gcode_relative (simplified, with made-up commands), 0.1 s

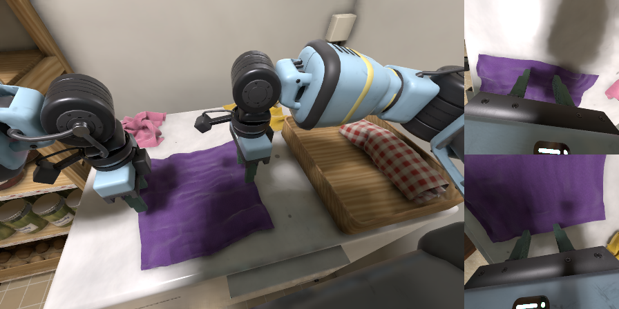R 463 -121 48, 0 2 -100, 100 1 0, 46. L 454 109 46, 0 1 -100, 100 2 0, 46. Base. Camera 211 -21 393, 65 -18 -74, -26 -96 0

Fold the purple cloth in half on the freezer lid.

T1 G91 G1 X-0.2 Y1.4 Z-7.4
T2 G91 G1 X-0.3 Y-2.3 Z-8.4
